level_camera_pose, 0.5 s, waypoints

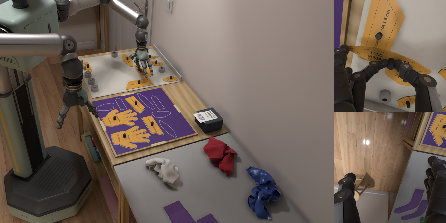R -275 857 964, -1 100 0, 75 0 66, 126, tips 0 -75 145, 23 74 147, 0 74 147, -23 74 147. L -62 1113 1765, 3 100 -4, -70 5 72, 8, tips 0 15 145, 23 -78 145, 0 -11 146, -23 -81 144. Base. Camera 1197, 6 63 77, 100 -10 0
R431714491499600500575500566126t500500500i500500500m500500500r500500500 L485778691503600496430505572008t500500500i500500500m500500500r500500500 B500500500

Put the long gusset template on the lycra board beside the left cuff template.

L494779642502600497425504566000t500487494m500519491
